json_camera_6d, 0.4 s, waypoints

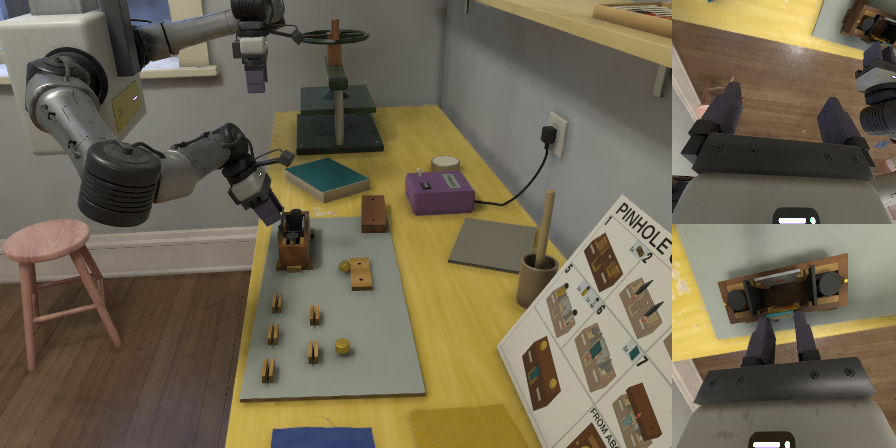R -133 -22 1164, 51 76 40, 1 46 -89, 27. L -180 -327 1275, 3 89 46, 6 45 -89, 94. Base. Camera 607, -3 -89 -46
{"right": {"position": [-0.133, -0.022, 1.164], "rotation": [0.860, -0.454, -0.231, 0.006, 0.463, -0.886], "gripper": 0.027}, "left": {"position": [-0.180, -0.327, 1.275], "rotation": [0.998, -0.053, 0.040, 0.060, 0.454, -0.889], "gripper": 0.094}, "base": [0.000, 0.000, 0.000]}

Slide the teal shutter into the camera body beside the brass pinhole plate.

{"right": {"position": [-0.135, -0.021, 1.164], "rotation": [0.846, -0.474, -0.243, 0.006, 0.465, -0.885], "gripper": 0.000}, "left": {"position": [-0.181, -0.327, 1.275], "rotation": [0.998, -0.053, 0.040, 0.060, 0.454, -0.889], "gripper": 0.094}, "base": [0.000, 0.000, 0.000]}
